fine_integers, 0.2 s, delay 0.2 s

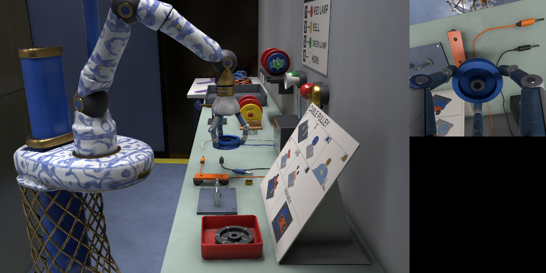R 452 193 981, 0 0 -100, 20 98 0, 83, tips 0 -50 147, 43 25 146, -42 25 146. Base. Camera 1038 -883 1345, -51 82 -27, 85 52 -3
45193,19307,98147,3169,31255,74,8287,0,-5010,14655,4288,2463,14637,-4193,2486,14629,0,0,0

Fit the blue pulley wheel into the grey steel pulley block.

49140,8075,97956,6974,30607,9,6835,0,-3294,14445,1984,1177,14149,-1997,1277,14134,3,-4,-3
